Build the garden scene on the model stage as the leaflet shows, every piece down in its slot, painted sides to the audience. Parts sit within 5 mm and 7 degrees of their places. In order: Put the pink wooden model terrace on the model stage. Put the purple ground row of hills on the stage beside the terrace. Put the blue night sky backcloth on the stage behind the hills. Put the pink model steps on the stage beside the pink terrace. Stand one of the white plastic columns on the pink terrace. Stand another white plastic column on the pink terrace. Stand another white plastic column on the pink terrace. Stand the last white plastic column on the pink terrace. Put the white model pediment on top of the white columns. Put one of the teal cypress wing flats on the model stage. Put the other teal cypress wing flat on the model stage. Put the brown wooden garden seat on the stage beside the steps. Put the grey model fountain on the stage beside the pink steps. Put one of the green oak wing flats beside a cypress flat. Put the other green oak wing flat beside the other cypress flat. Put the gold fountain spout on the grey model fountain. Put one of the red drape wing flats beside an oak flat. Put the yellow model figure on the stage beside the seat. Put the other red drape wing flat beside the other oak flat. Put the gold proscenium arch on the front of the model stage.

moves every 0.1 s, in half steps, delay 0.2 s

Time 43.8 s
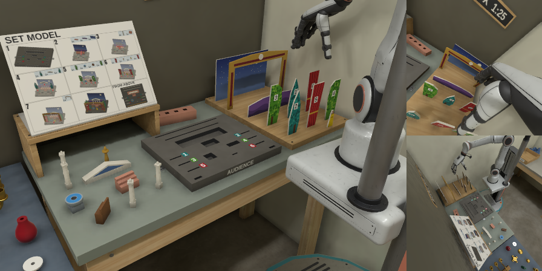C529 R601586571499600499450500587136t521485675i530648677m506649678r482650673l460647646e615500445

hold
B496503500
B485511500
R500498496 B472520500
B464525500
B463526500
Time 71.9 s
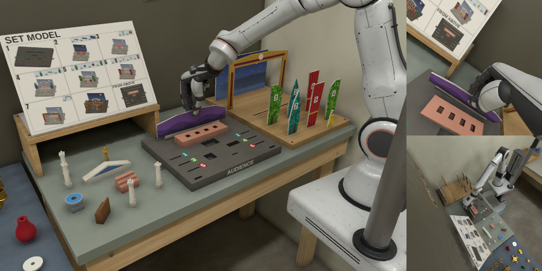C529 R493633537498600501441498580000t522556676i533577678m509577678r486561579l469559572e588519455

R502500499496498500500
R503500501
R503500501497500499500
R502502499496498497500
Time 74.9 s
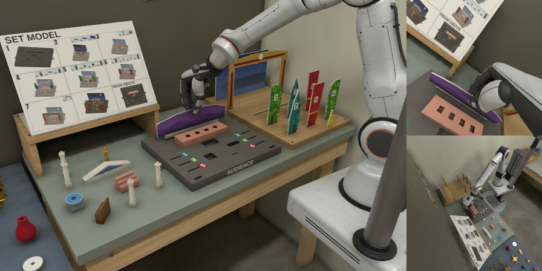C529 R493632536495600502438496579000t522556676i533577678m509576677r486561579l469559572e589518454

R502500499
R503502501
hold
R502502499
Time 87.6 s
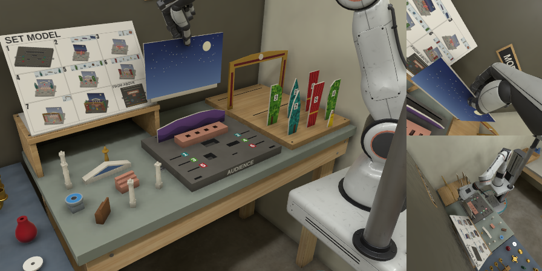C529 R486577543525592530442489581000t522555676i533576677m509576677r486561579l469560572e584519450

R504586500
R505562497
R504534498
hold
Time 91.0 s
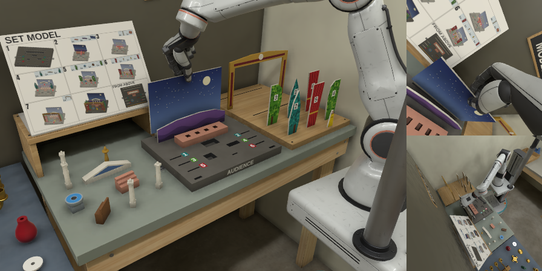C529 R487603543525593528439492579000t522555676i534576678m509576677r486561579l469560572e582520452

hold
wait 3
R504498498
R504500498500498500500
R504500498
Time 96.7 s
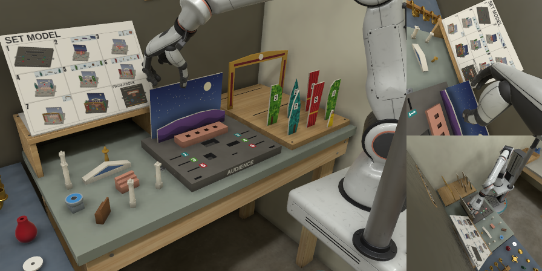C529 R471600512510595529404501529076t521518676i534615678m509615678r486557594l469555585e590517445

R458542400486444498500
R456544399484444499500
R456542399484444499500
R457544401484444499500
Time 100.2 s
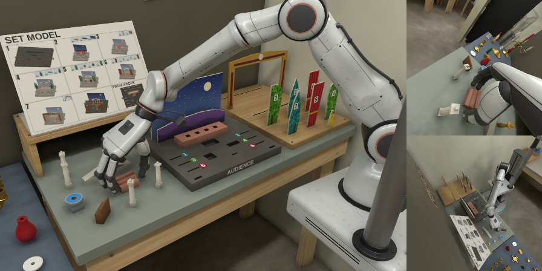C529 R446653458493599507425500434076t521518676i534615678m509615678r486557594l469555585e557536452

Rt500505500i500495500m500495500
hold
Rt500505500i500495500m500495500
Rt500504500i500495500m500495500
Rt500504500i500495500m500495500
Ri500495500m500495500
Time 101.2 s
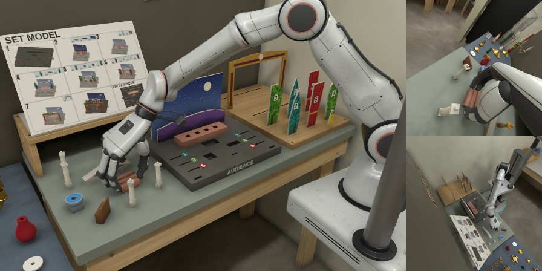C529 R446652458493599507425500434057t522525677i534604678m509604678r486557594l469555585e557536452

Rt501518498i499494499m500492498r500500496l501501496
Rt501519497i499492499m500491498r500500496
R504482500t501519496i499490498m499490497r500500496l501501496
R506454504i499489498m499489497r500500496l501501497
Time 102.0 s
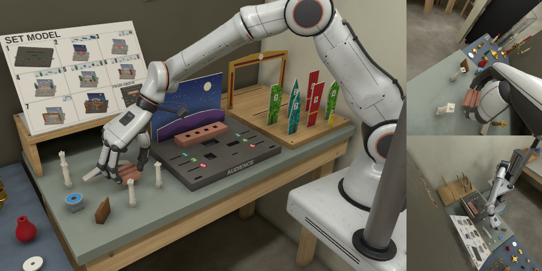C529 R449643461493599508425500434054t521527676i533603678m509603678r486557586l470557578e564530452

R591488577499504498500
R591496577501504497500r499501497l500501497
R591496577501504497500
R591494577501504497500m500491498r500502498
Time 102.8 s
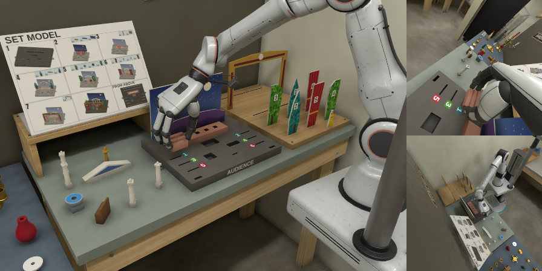C529 R486635493492599508420498440054t521527677i533602678m509603678r486560580l469559572e586520457

R583504572501504497500
R574524561501504497500
R550536542
R525540519
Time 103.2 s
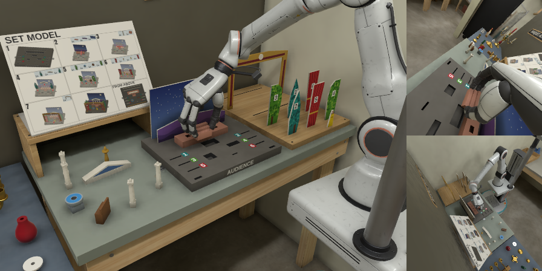C529 R505636509492599508419498442054t521527677i533602678m509603678r486560580l469559572e591520461

R509532504
R503516501
hold
hold
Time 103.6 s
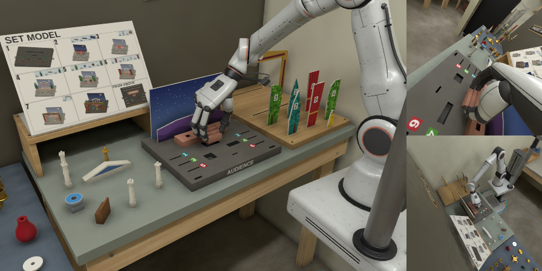C529 R509643513494600508418499442054t521527677i533602678m509603678r486560580l469559572e590521464

hold
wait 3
R500500500
R497502499
R496502500
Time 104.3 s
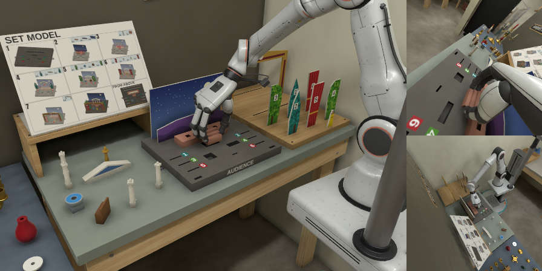C529 R509643513494599508418500442054t521527677i533602678m509603678r486560580l469559572e590521464

R497502499501500502500
hold
R502502499
hold
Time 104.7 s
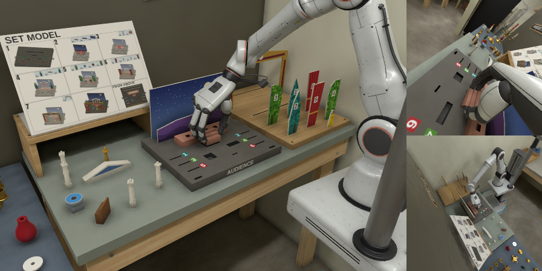C529 R508644513494599508418499442054t521527677i533602678m509603678r486560580l469559572e589522465

R502502499
R502502499
R502502499
R502502499
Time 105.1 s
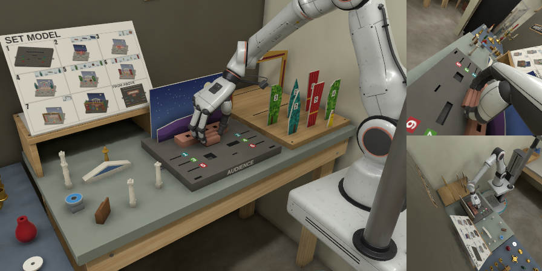C529 R508645513493599508418499442054t521527677i533602678m509603678r486560580l469559572e589522465

R502502499
R504504498
R504506498
R502506499
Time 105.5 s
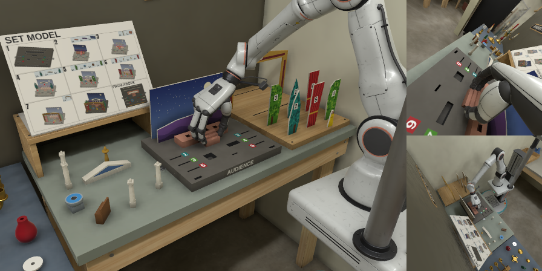C529 R508646513493599508418499442054t521527677i533602678m509603678r486560580l469559572e589522465

R502506499
R502506499
hold
R502500499
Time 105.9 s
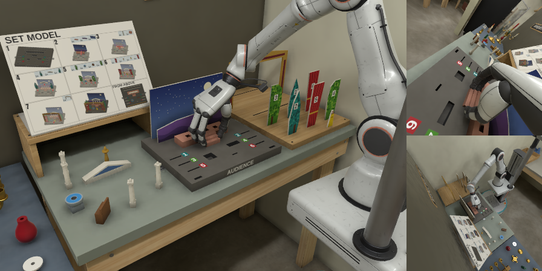C529 R508648513493599508418499442054t521527677i533602678m509603678r486560580l469559572e588523466

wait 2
Rt501510499i500495499m500495499
Rt499500500i500499500m500499500
Rt500499500i500501500m500501500
Rt500499500i500502500m500502500
Rt500499500i500503500m500503500
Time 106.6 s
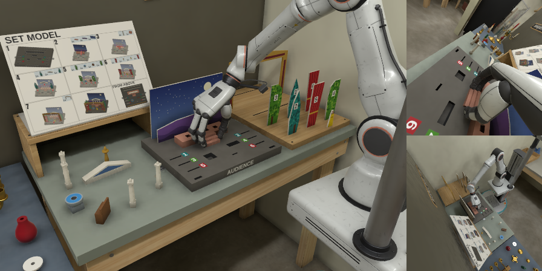C529 R508648513493599508418499442057t521525677i534603678m509603678r486560580l469559572e588523466

Rt500498500i500503500m500503500
Rt500495500i500509500m500507500r500500504l500498504
Rt500497500i500510500r500498505
Ri500509500r500498510l501496505
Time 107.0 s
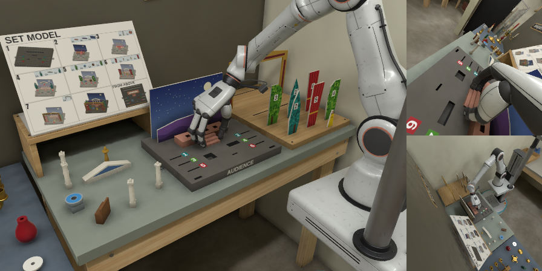C529 R508648513493599508418499442064t521522677i533607678m509609678r486560581l469559573e588523466

Rl501498506
Rr500499506l501499505
Ri501500500r500500503l500501504
Ri500499500r500500503l501500503
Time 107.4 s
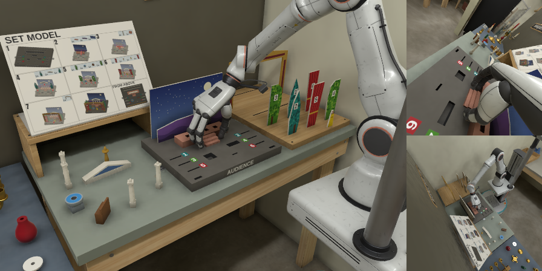C529 R508648513493599508418499442072t521521677i533615678m509612678r486557591l470555581e588523466

R502496499
R502490499i500498501
R502478499i500498500l500500501
R502468499i500498500
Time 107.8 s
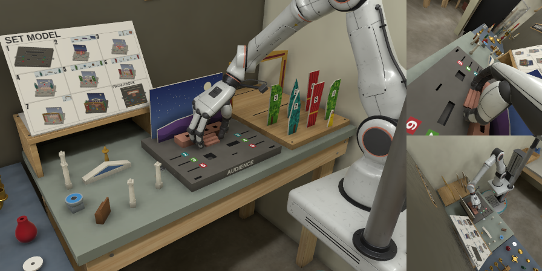C529 R508647513493599508418499442071t521521677i534614678m509612678r486557594l470555584e588523466

R502466499i500498500
R502474499i500499500
hold
hold
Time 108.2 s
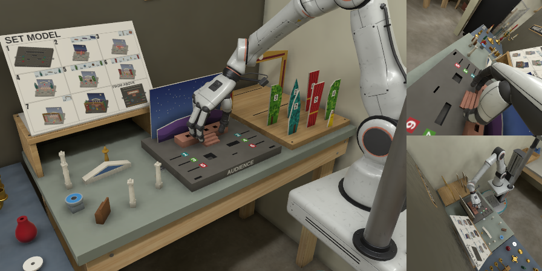C529 R508641513493599509418499442070t521521677i534612678m509612678r486557594l470555585e590521463

hold
hold
R496470496t501503500i500497500m500497500
R482444491501500502500t501508500i500492500m500491500
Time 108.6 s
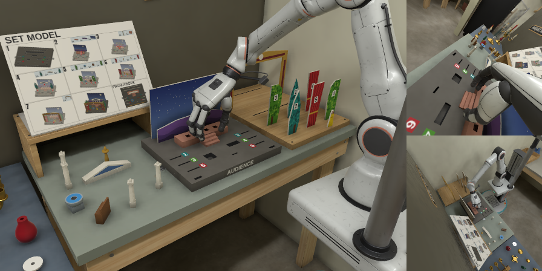C529 R508641513493599508418499442070t521521677i534612678m509612678r486557594l470555585e590521463

R449440479504500504500t500512500i500488500m500487500
R416454466507500505500t500511500i500488500m500487500
R398474457507500505500t500511500i500495500m500494500
R394490455508500507500t500503500i500495500m500495500
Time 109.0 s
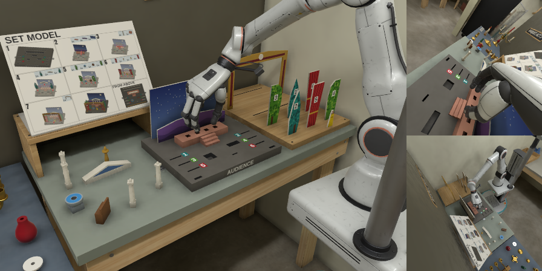C529 R497630509491599511418499442046t521532677i534600678m509599678r486557594l470555585e590519459

R392496456509500509500t500504500
R393496457508500512500t500503499m500497499
R393496457508500512500t501511498i499495499m500494498r500500497l500501497
R394496455508500512500t500501500i500499500m500500499r500499500l501500500
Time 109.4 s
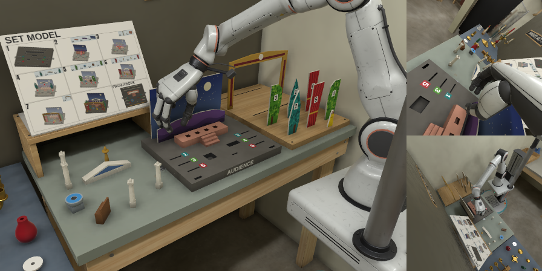C529 R473629500488598517418500442035t522538677i534595678m509594678r486557594l470555585e581522458

R392494456508500512500m500502501r500500501l500500501
R395494457508500512500m500503501
R392496456508498512500i500501500
R392496456508498512500
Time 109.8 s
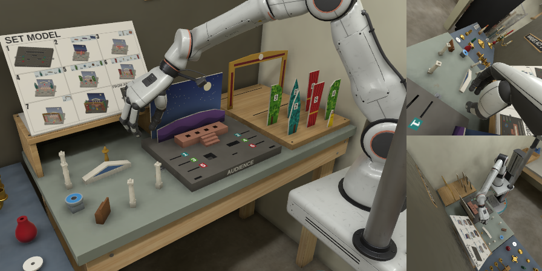C529 R449628492483596522418499443033t521539677i534594678m509594678r486557594l470555585e570528456

R393496457508500512500
R392494456508500512500
R392496456508500512500
R392496456508500512500
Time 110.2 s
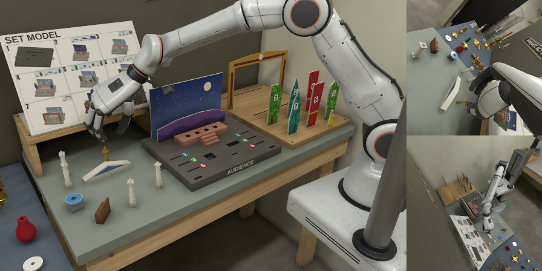C529 R425628483478593528418498442034t521539677i533594678m509594678r486557594l469555585e557537454

R395496457508498512500
R401498460508498512500
R432510472507500510500
R462522483
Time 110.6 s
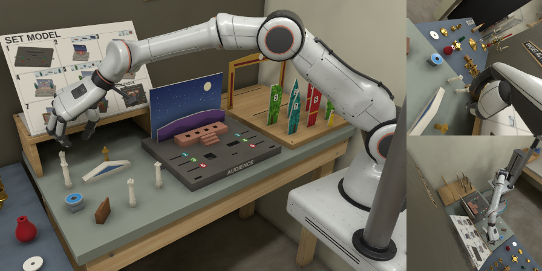C529 R402628474473591533419497442034t521539677i533594678m509594678r486557594l469555585e542551452

R484516495
hold
hold
hold
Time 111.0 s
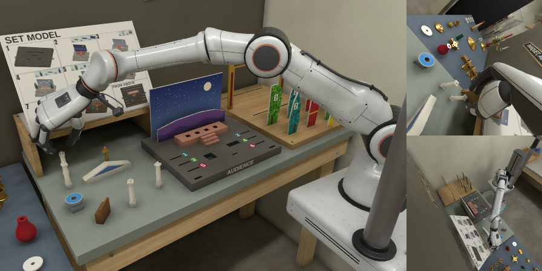C529 R396631472471589535419497442034t521539677i533594678m509594678r486557594l469555585e539556451

hold
hold
hold
R502518499500498500500
R503538501
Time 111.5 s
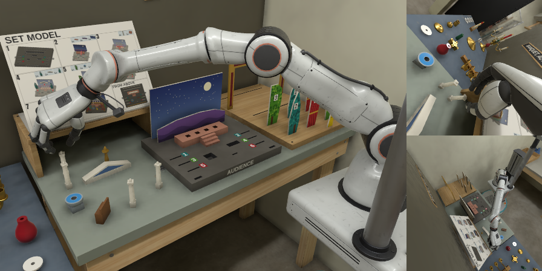C529 R396631472471589535419496442034t521539677i533594678m509594678r486557594l469555585e539556451

R503554501
R503550501
R504544498
R502528499
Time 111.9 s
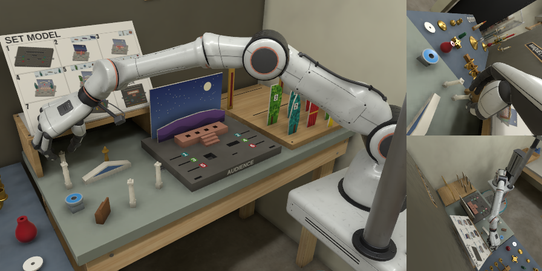C529 R396640473471589534419496441034t521539677i533594678m509594678r486557594l469555585e537559451

R502510499
hold
hold
hold
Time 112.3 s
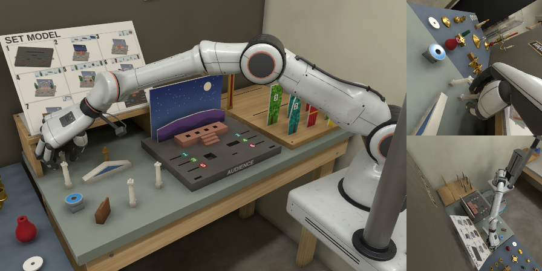C529 R396646473471589534419496441034t521539677i533594678m509594678r486557594l469555585e537561451

hold
Rt500505500i500495500m500495500
hold
Rt500505500i500495500m500495500
Rt500504500i500495500m500495500
Rt500504500i500495500m500495500
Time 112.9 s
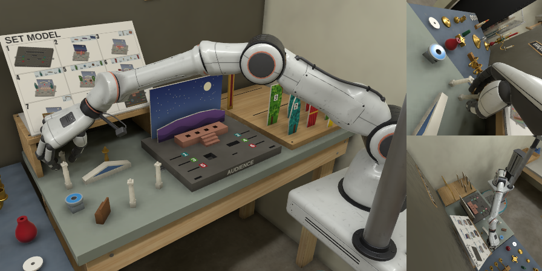C529 R396646472471589534419496441024t522544677i533589678m509589678r486557594l469555585e537561451

Rt500504500i500495500m500495500
Rt500505500i500495500m500495500
Rt500504500i500495500m500495500
Rt499505500i500494500m500495500
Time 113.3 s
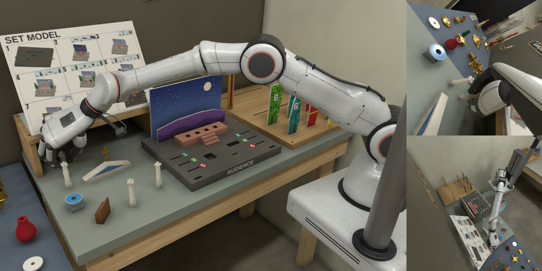C529 R396646472471589534419496441013t522549677i534583678m509583678r486557594l469555585e537561451

Rt499505500i500494500m500495500
Rt499500500i500499500m500495500
Rt501503499i500498499m500499499
Rt501508497i499497498m500498498r500500497l501500498
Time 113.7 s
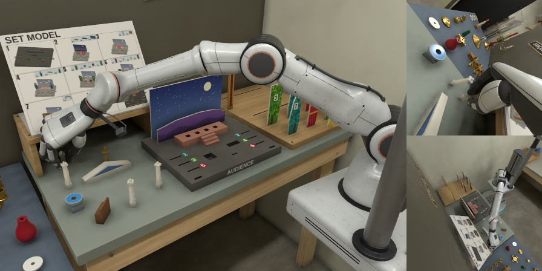C529 R396645472471589534419496441005t521551677i534578679m509578679r486557594l469555585e537561451

Rt501510497r500500496l501501496
R504480500t501508498r500500496
R507452501i499496499m499496498r500500496l501501496
R528430506498508501500t501507498i499495499r500500496l501501497
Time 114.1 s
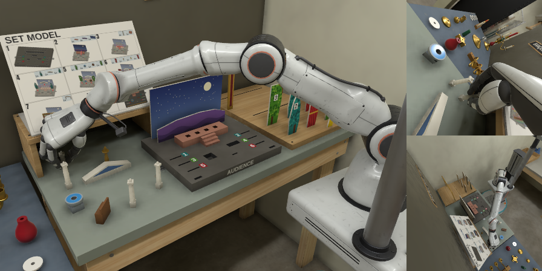C529 R396645473471589534419496441004t521553676i534578678m509578678r486557590l470556581e537560451

R556428514497518499500t501508497r500500496l501501497
R582440521497526499500i499495498r500501496l500501497
R599464524499532498500t501509498i499494498m500496499r499501496l500501497
R607484525499536498500r499501496l500501497
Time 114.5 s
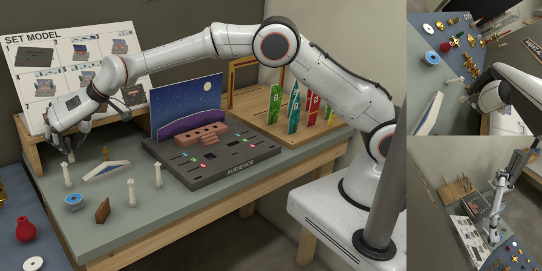C529 R407631476474590536413495451002t521554676i534578678m508578677r486558585l470558577e547545450

R601490523499534498500r499501496l500501497
R592490523498530496500m500496498l500501497
R590492522500530496500
R589492525500530496500t501508497r500502499
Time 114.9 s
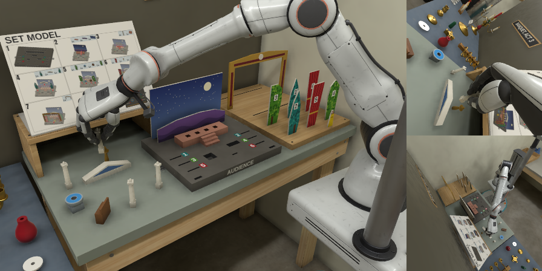C529 R429628481484590540403494474002t521554677i534578678m509577678r486559581l469559573e563530446

R589492525498530496500
R594490535498534496500
R604490546500538496500
R608488555500542496500
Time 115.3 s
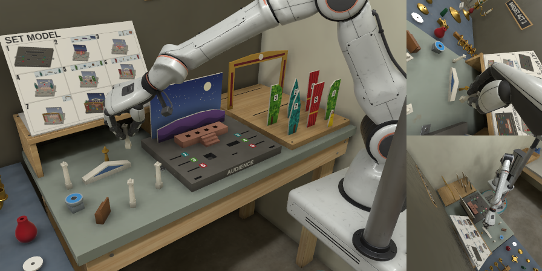C529 R449627487494591541400495498001t521554676i534578678m509577678r486560580l469559572e575522444

R607488560497544495500
R600486568497544495500
R594486576500542496500
R592486581500542496500
